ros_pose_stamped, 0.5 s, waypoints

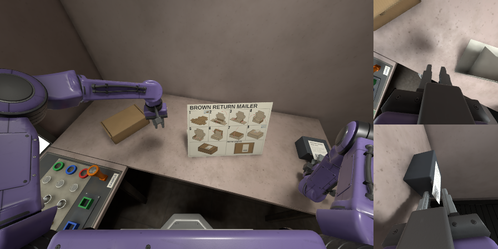R 414 -656 79, 70 -68 -20, 14 -15 98, 32. L 549 135 191, 0 0 -100, 14 -99 0, 22. Base. Head 0 52. Camera 125 0 735, 62 0 -79, 0 -100 0
right_pose: {position: {x: 0.4144, y: -0.6564, z: 0.0793}, orientation: {x: 0.715, y: 0.301, z: 0.247, w: 0.581}}
right_gripper: {position: 0.0322}
left_pose: {position: {x: 0.5490, y: 0.1353, z: 0.1906}, orientation: {x: 0.997, y: 0.071, z: 0.000, w: 0.001}}
left_gripper: {position: 0.0220}
base: {forward: 0.0000, left: 0.0000, turn_left: 0.000}
head: {pan: 0.001, tilt: 0.907}

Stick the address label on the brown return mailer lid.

right_pose: {position: {x: 0.4145, y: -0.6566, z: 0.0792}, orientation: {x: 0.716, y: 0.301, z: 0.246, w: 0.580}}
right_gripper: {position: 0.0004}
left_pose: {position: {x: 0.5489, y: 0.1353, z: 0.1906}, orientation: {x: 0.997, y: 0.071, z: 0.000, w: 0.001}}
base: {forward: -0.0001, left: 0.0000, turn_left: 0.000}
